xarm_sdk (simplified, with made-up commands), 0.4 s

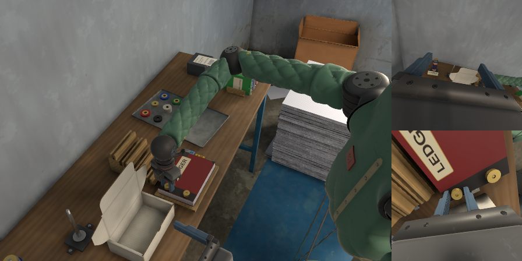R 707 -170 61, 0 0 -100, -78 63 0, 33. L 629 323 507, 88 -48 -7, -47 -88 12, 110. Base. Camera 543 626 1116, 5 -72 -69, -100 -6 -1
right.set_servo_cartesian([707.1, -169.9, 61.2, -179.9, -0.1, -128.7])
right.set_gripper_position(253)
left.set_servo_cartesian([629.5, 322.9, 506.5, 120.8, -81.9, 30.9])
left.set_gripper_position(850)
base.move(0.0, 0.0, 0.0)

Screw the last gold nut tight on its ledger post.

right.set_servo_cartesian([707.2, -169.8, 61.7, -180.0, -0.2, -128.7])
right.set_gripper_position(0)
left.set_servo_cartesian([629.3, 322.8, 506.6, 121.1, -81.8, 30.6])
base.move(0.0, 0.1, 0.0)
